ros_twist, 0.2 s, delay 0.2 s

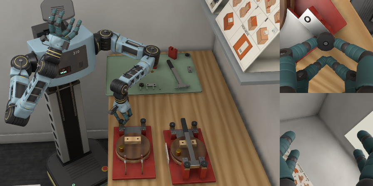R 351 -68 679, -25 60 75, 29 -70 66, 99, tips 19 -58 131, 19 58 131, -19 58 131, -19 -58 131. L 423 127 80, -3 8 -100, -96 -29 0, 21, tips 18 17 130, 19 -20 131, -19 -4 131, -19 6 131. Base. Camera 1540 -517 1282, -65 43 -63, 56 83 0

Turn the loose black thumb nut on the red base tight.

right_twist: {linear: {x: 0.000, y: 0.000, z: 0.000}, angular: {x: 0.00, y: 0.00, z: 0.00}}
right_gripper: {position: 0.100}
right_thumb: {thumb_x: 0.000, thumb_y: 0.000, thumb_z: 0.000}
right_index: {index_x: 0.000, index_y: 0.000, index_z: 0.000}
right_middle: {middle_x: 0.000, middle_y: 0.000, middle_z: 0.000}
right_ring: {ring_x: 0.000, ring_y: 0.000, ring_z: 0.000}
left_twist: {linear: {x: 0.028, y: -0.008, z: 0.004}, angular: {x: 0.00, y: 0.00, z: -1.57}}
left_gripper: {position: 0.007}
left_thumb: {thumb_x: 0.000, thumb_y: 0.000, thumb_z: 0.000}
left_index: {index_x: 0.000, index_y: 0.000, index_z: 0.000}
left_middle: {middle_x: 0.000, middle_y: 0.000, middle_z: 0.000}
left_ring: {ring_x: 0.000, ring_y: 0.000, ring_z: 0.000}
cmd_vel: {linear: {x: 0.000, y: 0.000}, angular: {z: 0.00}}
